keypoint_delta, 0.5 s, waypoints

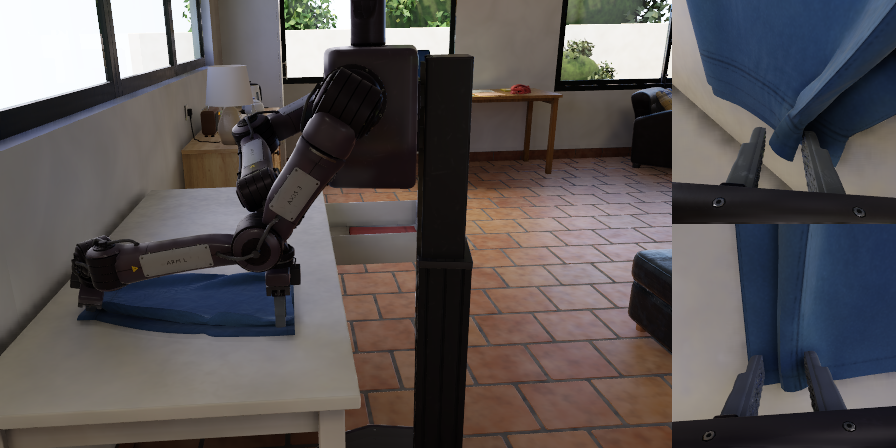R -127 567 1111, 0 100 0, -6 0 100, 35. L -559 558 1195, -38 72 58, 5 64 -76, 32. Base. Camera 771, -1 31 95, 100 2 0

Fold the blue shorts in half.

R500488485502500496501500506 L503483464500503497499497504 B500500500
